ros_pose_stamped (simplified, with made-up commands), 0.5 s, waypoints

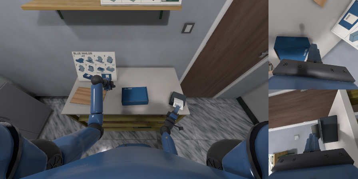R 429 -348 909, 80 -60 0, 0 0 -100, 0. L 617 185 941, 42 -29 -86, 90 18 38, 0. Base. Head 0 55. Camera 101 1 1628, 57 0 -82, 0 -100 0
right_pose: {position: {x: 0.4289, y: -0.3480, z: 0.9085}, orientation: {x: -0.316, y: 0.634, z: -0.631, w: 0.315}}
right_gripper: {position: 0.0001}
left_pose: {position: {x: 0.6169, y: 0.1851, z: 0.9406}, orientation: {x: 0.638, y: 0.723, z: 0.033, w: 0.264}}
left_gripper: {position: 0.0000}
base: {forward: 0.0000, left: 0.0000, turn_left: 0.000}
head: {pan: 0.000, tilt: 0.960}

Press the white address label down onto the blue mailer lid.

right_pose: {position: {x: 0.4831, y: -0.1662, z: 0.9228}, orientation: {x: -0.409, y: 0.600, z: -0.567, w: 0.389}}
right_gripper: {position: 0.0000}
left_pose: {position: {x: 0.6178, y: 0.1842, z: 0.9405}, orientation: {x: 0.638, y: 0.723, z: 0.033, w: 0.263}}
base: {forward: -0.0001, left: 0.0001, turn_left: 0.000}
head: {pan: 0.001, tilt: 0.960}
